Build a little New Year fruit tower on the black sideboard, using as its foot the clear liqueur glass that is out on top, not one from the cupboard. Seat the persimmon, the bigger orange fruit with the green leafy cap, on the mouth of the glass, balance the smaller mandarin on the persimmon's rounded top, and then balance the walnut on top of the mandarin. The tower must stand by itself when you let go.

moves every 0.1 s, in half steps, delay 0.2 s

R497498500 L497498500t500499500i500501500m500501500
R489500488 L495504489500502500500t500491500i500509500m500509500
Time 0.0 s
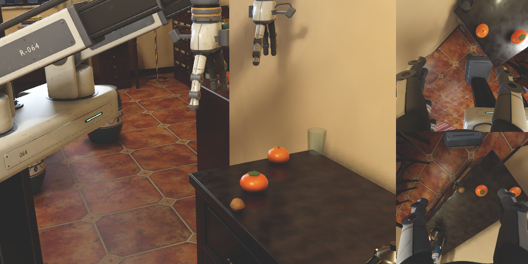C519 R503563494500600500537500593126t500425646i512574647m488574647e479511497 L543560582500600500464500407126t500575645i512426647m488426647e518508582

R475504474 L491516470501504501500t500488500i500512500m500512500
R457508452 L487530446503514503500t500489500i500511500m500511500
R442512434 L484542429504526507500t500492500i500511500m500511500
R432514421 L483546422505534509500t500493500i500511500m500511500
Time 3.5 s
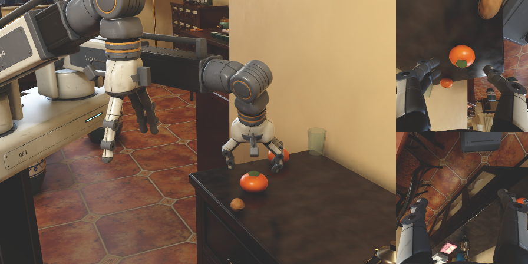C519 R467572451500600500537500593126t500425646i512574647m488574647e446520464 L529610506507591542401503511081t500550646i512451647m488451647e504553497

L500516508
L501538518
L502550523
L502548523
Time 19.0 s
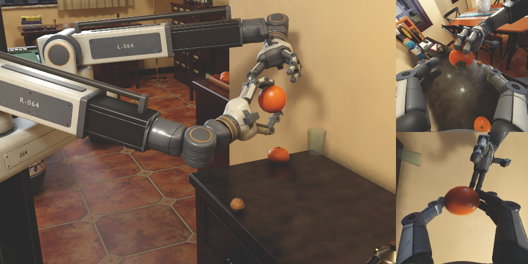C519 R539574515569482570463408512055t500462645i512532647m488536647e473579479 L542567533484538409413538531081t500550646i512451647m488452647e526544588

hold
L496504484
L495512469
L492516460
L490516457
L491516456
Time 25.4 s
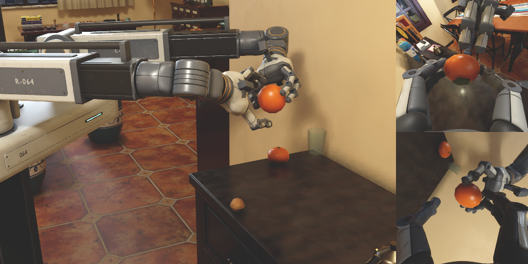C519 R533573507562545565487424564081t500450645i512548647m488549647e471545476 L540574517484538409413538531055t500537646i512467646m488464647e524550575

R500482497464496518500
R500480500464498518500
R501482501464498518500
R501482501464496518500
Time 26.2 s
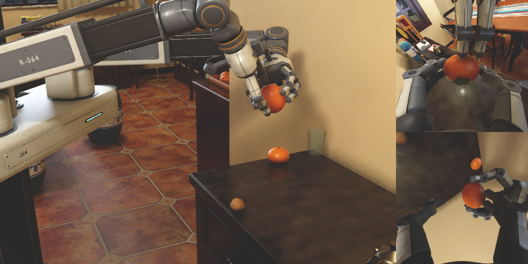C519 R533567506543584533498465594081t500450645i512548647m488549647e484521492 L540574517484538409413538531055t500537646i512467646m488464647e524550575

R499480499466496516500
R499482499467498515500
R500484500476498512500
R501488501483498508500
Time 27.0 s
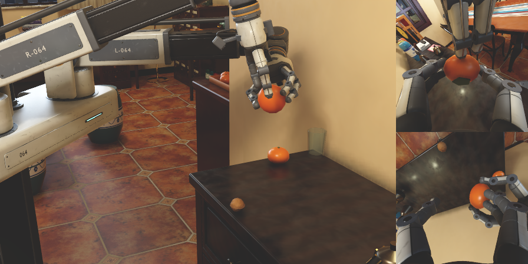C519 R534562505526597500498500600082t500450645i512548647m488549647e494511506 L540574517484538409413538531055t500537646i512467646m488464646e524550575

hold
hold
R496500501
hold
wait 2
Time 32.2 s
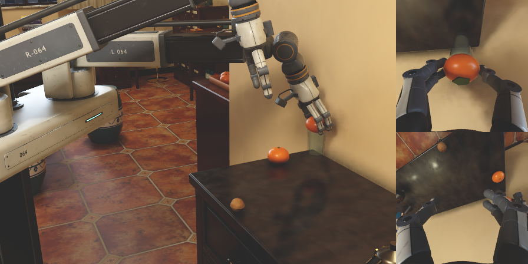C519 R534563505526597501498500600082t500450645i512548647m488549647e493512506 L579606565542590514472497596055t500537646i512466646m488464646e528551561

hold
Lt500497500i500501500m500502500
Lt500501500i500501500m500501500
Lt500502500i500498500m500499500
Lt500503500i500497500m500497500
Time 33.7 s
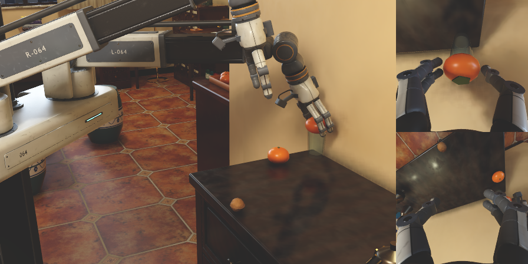C519 R534563505526597501498500600082t500450645i512548647m488549647e493512506 L579606565542590514472498596072t500545646i512456646m488456646e528551561

L444478479t500504500
L417500471497500500500
L403512468494500500500
L400516468493500501500
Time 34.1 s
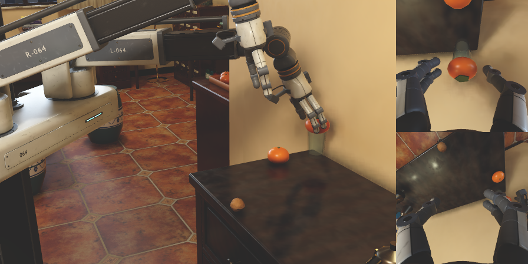C519 R534563505526597501498500600082t500450645i512548647m488549647e493512506 L568603561542590514473498596080t500549646i512452646m488452647e518548558

L407516467493500501500
L423516469
L450514476497500500500
L475514485
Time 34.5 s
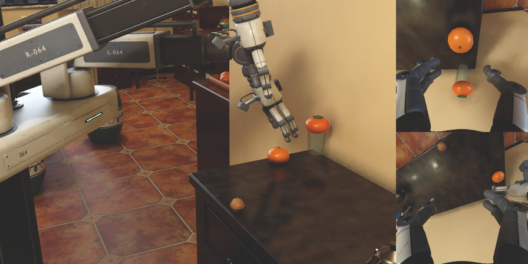C519 R534563505526597501498500600082t500450645i512548647m488549647e493512506 L549607554542590510472502596080t500550646i512452646m488452647e499551556

L490510493
L494506497
L497502500
hold
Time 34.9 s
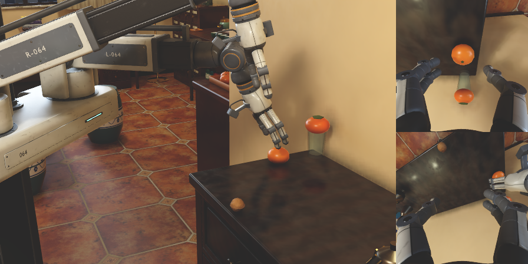C519 R534563505526597501498500600082t500450645i512548647m488549647e493512506 L546610552542590509472503596080t500550646i512452646m488452646e496554554

hold
hold
L504518504t500497500i500502500m500502500
L511538506t500493500i500504500m500504500
L514550506t500498500i500501500m500501500
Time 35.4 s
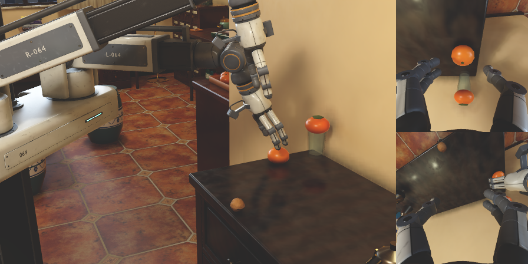C519 R534563505526597501498500600082t500450645i512548647m488549647e493512506 L546610552542591509472503596080t500550646i512452646m488452646e497555555

L513550507t500496500i500503500m500503500
L510538504t500501500m500501500
L506524503t500497500i500504500m500504500
L501512501t500501500i500501500m500499500
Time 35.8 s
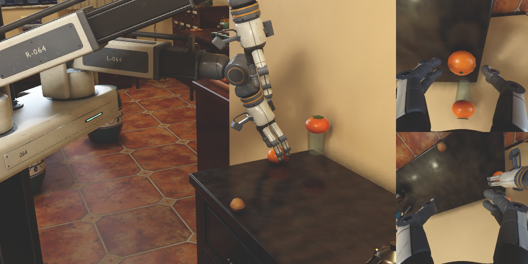C519 R534563505526597501498500600082t500450645i512548647m488549647e493512506 L549621554541591509472503596073t500545646i512454646m488455646e500563555

L501504501i500499500m500499500
L500500500
Li500499500
hold
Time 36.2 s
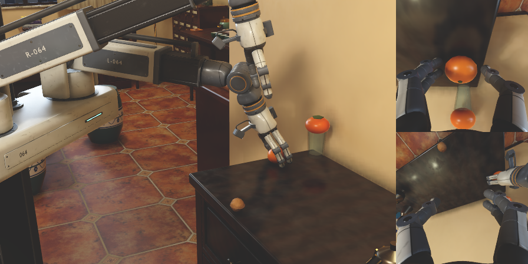C519 R534563505526597501498500600082t500450645i512548647m488549647e493512506 L550624554541591509472503596072t500545646i512456646m488456647e500565556

hold
Lt500496500i500505500m500505500
hold
Lt500496500i500505500m500505500
Lt500495500i500505500m500505500
Lt500495500i500505500m500505500
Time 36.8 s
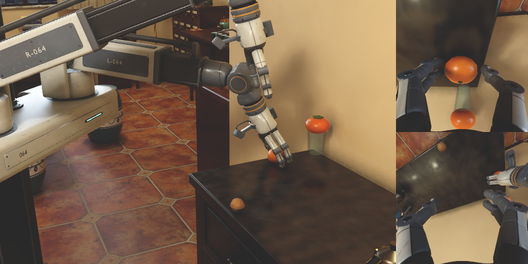C519 R534563505526597501498500600082t500450645i512548647m488549647e493512506 L550624554541591509472503596066t500542646i512459646m488459646e500565556

Lt500495500i500505500m500505500
Lt500495500i500505500m500505500
Lt500495500i500505500m500505500
Lt500495500i500505500m500505500
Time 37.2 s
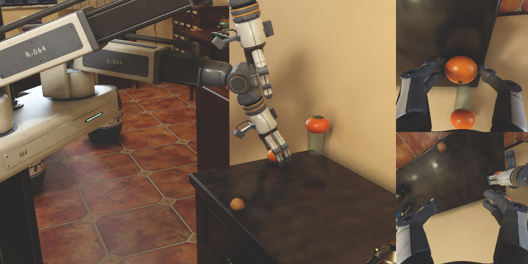C519 R534563505526597501498500600082t500450645i512548647m488549647e493512506 L550624554541591509472503596055t500537646i512464647m488464647e500565556

Lt500499500i500505500m500501500
Li500501500
Lt500496499i500502500m500503500
Lt500493498m500504499
Lt500494499
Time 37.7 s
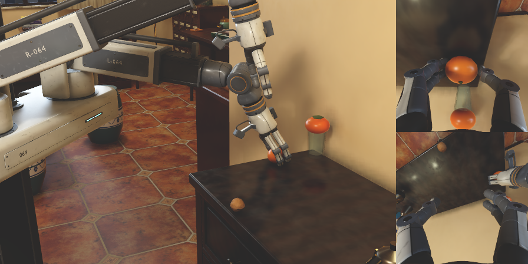C519 R534563505526597501498500600082t500450645i512548647m488549647e493512506 L550624554541591509472503596050t500535646i512468647m488466647e500565556

Li500503499
Li500504499
hold
hold
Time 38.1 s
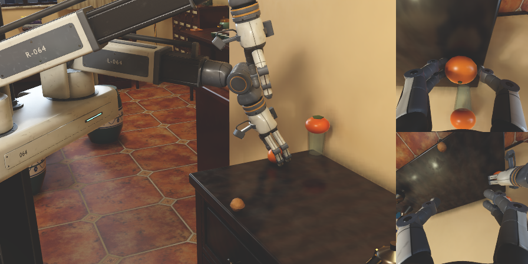C519 R534563505526597501498500600082t500450645i512548647m488549647e493512506 L550624554541591509472503596048t500533645i512468647m488467646e500565556

L499486501
L501470501
L507454502
L513440505
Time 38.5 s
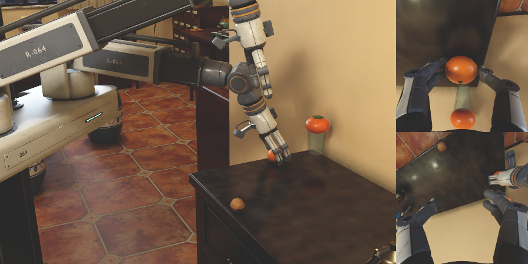C519 R534563505526597501498500600082t500450645i512548647m488549647e493512506 L550623554541591509472503596048t500533646i512469646m488467646e500565556

L514424512
L515412519
L514404526
L515402530
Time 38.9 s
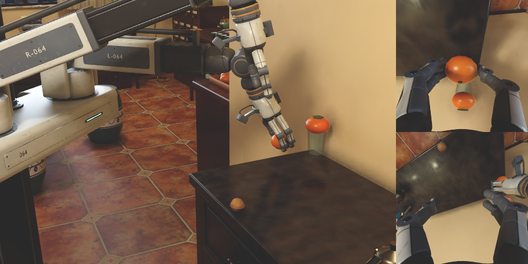C519 R534563505526597501498500600082t500450645i512548647m488549647e493512506 L553609556541591509472503596048t500533646i512469646m488467646e504551557

L533414532
L555432528
L566462523500500500500
L565486513
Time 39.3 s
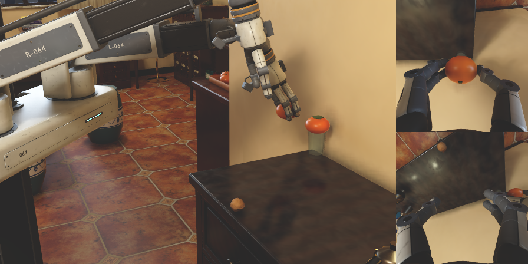C519 R534563505526597501498500600082t500450645i512548647m488549647e493512506 L559591562541591509472503596048t500533646i512469646m488467646e511537562

L548500507
L527502502
L511502500
L504500502
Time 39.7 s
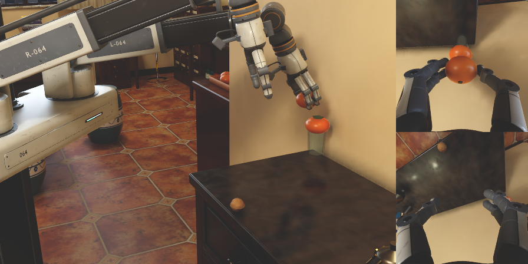C519 R534563505526597501498500600082t500450645i512548647m488549647e493512506 L572588564541591509473503596048t500533646i512469646m488467646e522536563

L501498501
L500496500
hold
hold
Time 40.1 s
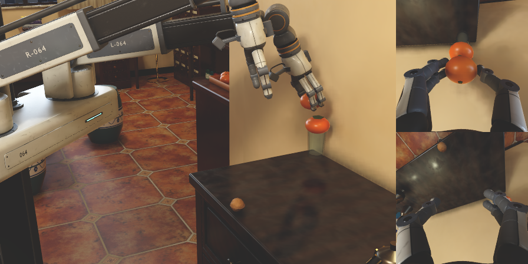C519 R534563505526597501498500600082t500450645i512548647m488549647e493512506 L573589565541591509473503596048t500533646i512469646m488467646e523536563

L513502502499500499500
L525508503
L525516503497500497500
L514522503
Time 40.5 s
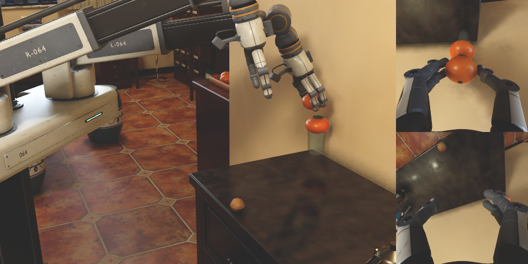C519 R534563505526597501498500600082t500450645i512548647m488549647e493512506 L576590565542590508473504596048t500533646i512469646m488467646e525537564

L506520503496500498500
L500512500
L497506500
L497502500
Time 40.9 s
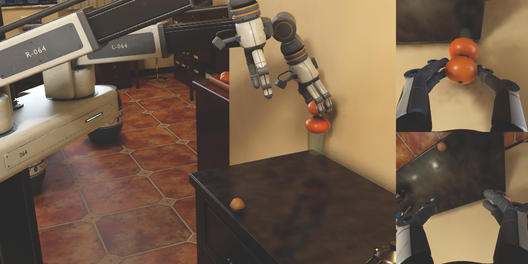C519 R534563505526597501498500600082t500450645i512548647m488549647e493512506 L579595565543590506473506596048t500533646i512469646m488467646e527541565

L497500500
hold
L497498500
hold
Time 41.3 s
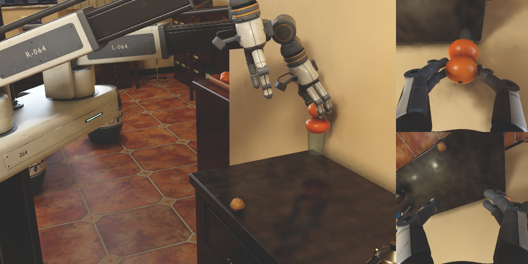C519 R534563505526597501498500600082t500450645i512548647m488549647e493512506 L579596565543590506473507596048t500533646i512469646m488467646e527542565

hold
Lt500497500i500502500m500503500
Lt500499500i500501500m500501500
Lt500501500i500499500m500499500
Lt500502500i500498500m500498500
Lt500503500i500496500m500496500
Lt500504500i500495500m500495500
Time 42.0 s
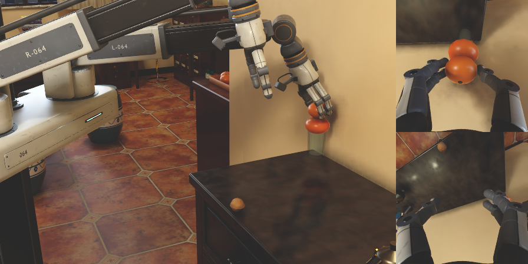C519 R534563505526597501498500600082t500450645i512548647m488549647e493512506 L579596565543590506473506596051t500535646i512467647m488466646e527542565

Lt500507500i500492500m500494500
hold
hold
hold
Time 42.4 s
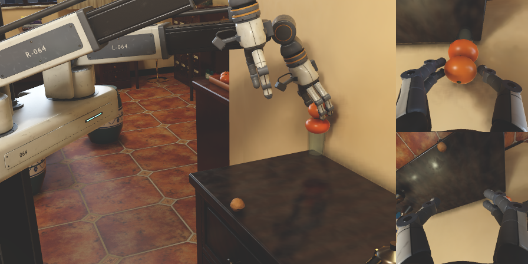C519 R534563505526597501498500600082t500450645i512548647m488549647e493512506 L579596565543590506473506596061t500540646i512462647m488461646e527542565

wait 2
R492494480 L487482493t500504500i500496500m500495500
R487490457 L473468484
R480486433 L447472468t500504500
R476484415 L426484455501500501500i500498500
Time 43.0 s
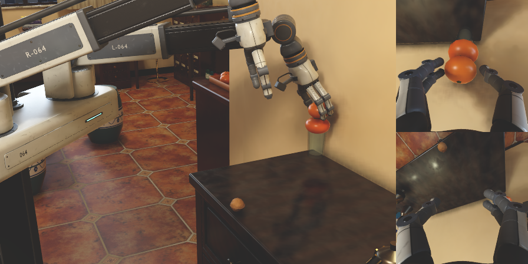C519 R533562503526597501498500600082t500450645i512548647m488549647e492511502 L577594564543590506473506596069t500544646i512457647m488457647e525540564

R474480403 L412496446501500504500
R472480399 L411502444501500504500
R472480399 L412506437500500506500
R472480399 L418504432500500506500
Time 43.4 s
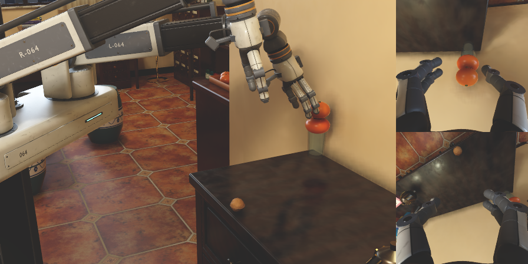C519 R529559484526597501498500600082t500450645i512548647m488549647e488508486 L562592555541591507472505596074t500546646i512455647m488455646e510539555

R472480399 L425506425501500504500
R472482399 L431510419501500504500
R474482403 L435514415500500506500
R476482412 L441516412500500506500
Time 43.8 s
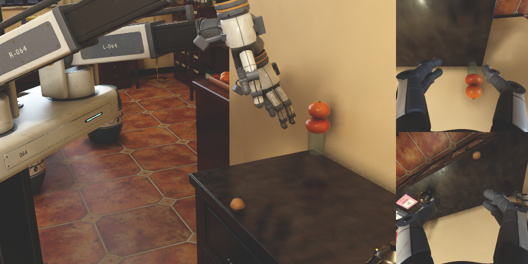C519 R523556462526597501498500600082t500450645i512548647m488549647e484505468 L545593539539592507473504596074t500546646i512455647m488455646e497540543

R482486435 L444518413500500506500
R488490459 L445520411500500506500
R493494481 L448522411500500506500
L450524410500500506500
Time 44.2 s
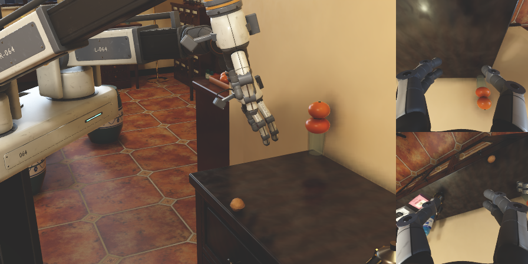C519 R519553446526597501498500600082t500450645i512548647m488549647e482503455 L533598520535593508472502596074t500546646i512455647m488455646e489543527

L450528410
L451528411498502504500
R497496503 L455528418
L462528428500500503500
